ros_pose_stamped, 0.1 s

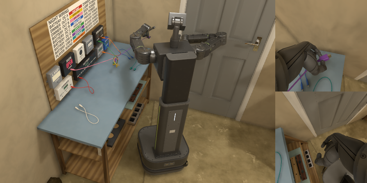R 463 -187 944, 33 62 -71, 22 -78 -58, 12, tips 14 22 91, 14 57 92, 5 36 62, -8 34 55, -18 33 50. L 742 12 965, 8 -37 -93, -97 -25 2, 5, tips 15 -26 91, 16 -51 92, 5 -37 53, -8 -36 47, -18 -35 43. Base. Camera -1426 590 2120, 75 -17 -64, -20 -98 3
right_pose: {position: {x: 0.4629, y: -0.1874, z: 0.9441}, orientation: {x: -0.923, y: -0.050, z: -0.196, w: 0.327}}
right_gripper: {position: 0.0120}
right_thumb: {thumb_x: 0.0144, thumb_y: 0.0221, thumb_z: 0.0906}
right_index: {index_x: 0.0144, index_y: 0.0572, index_z: 0.0919}
right_middle: {middle_x: 0.0049, middle_y: 0.0362, middle_z: 0.0622}
right_ring: {ring_x: -0.0083, ring_y: 0.0338, ring_z: 0.0553}
right_little: {little_x: -0.0182, little_y: 0.0327, little_z: 0.0500}
left_pose: {position: {x: 0.7418, y: 0.0124, z: 0.9650}, orientation: {x: 0.777, y: -0.600, z: 0.146, w: 0.124}}
left_gripper: {position: 0.0054}
left_thumb: {thumb_x: 0.0147, thumb_y: -0.0263, thumb_z: 0.0909}
left_index: {index_x: 0.0155, index_y: -0.0510, index_z: 0.0921}
left_middle: {middle_x: 0.0054, middle_y: -0.0374, middle_z: 0.0528}
left_ring: {ring_x: -0.0082, ring_y: -0.0356, ring_z: 0.0468}
left_little: {little_x: -0.0183, little_y: -0.0346, little_z: 0.0432}
base: {forward: 0.0000, left: 0.0000, turn_left: 0.000}

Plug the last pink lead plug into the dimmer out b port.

right_gripper: {position: 0.0122}
right_thumb: {thumb_x: 0.0144, thumb_y: 0.0219, thumb_z: 0.0907}
right_index: {index_x: 0.0144, index_y: 0.0573, index_z: 0.0919}
right_middle: {middle_x: 0.0048, middle_y: 0.0362, middle_z: 0.0617}
right_ring: {ring_x: -0.0085, ring_y: 0.0341, ring_z: 0.0548}
right_little: {little_x: -0.0178, little_y: 0.0330, little_z: 0.0492}
left_pose: {position: {x: 0.7455, y: 0.0054, z: 0.9650}, orientation: {x: 0.777, y: -0.600, z: 0.146, w: 0.123}}
left_gripper: {position: 0.0000}
left_thumb: {thumb_x: 0.0177, thumb_y: -0.0493, thumb_z: 0.0749}
left_index: {index_x: 0.0201, index_y: -0.0279, index_z: 0.0731}
left_middle: {middle_x: 0.0055, middle_y: -0.0374, middle_z: 0.0528}
left_ring: {ring_x: -0.0083, ring_y: -0.0348, ring_z: 0.0473}
left_little: {little_x: -0.0181, little_y: -0.0347, little_z: 0.0433}
